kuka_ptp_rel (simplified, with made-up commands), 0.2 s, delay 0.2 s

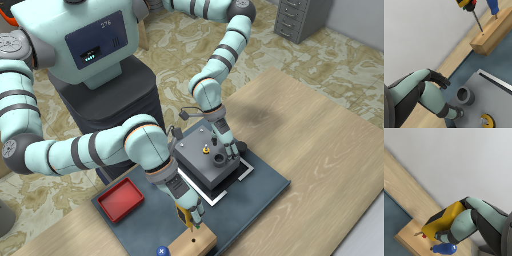R joints 78 37 -45 76 76 -99 76, 656 -131 275, 1 -1 -100, 100 0 1, 36, tips 13 14 104, 18 62 105, 4 63 105. L joints 82 48 -81 104 68 -79 103, 545 93 149, 0 0 -100, -100 7 0, 55, tips 13 -5 104, 18 -73 105, 3 -74 105. Torso joints 252. Base. Camera 864 -262 877, -49 37 -79, 66 75 -5

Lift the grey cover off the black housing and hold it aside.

R: PTP_REL {A1 -0.16, A2 0.00, A3 0.02, A4 -0.58, A5 -0.30, A6 0.71, A7 -0.74}
R: GRIP(21.0)
L: PTP_REL {A1 0.12, A2 -0.84, A3 -0.12, A4 -0.62, A5 0.27, A6 -0.83, A7 1.11}
L: GRIP(55.8)
